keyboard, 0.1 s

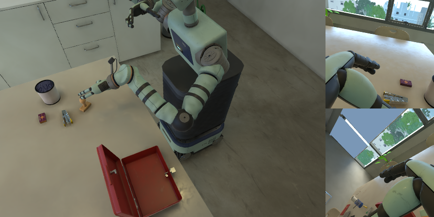R -63 401 716, 43 2 -90, -90 2 -43, 81, tips 13 -10 103, 18 89 104, 3 90 105. L -324 698 668, -69 57 44, 56 5 82, 81, tips 13 10 103, 18 -89 104, 3 -90 105. Camera 907, 0 78 62, 100 0 0

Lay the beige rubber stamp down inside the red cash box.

L> d1 f4 w2 q1 l1
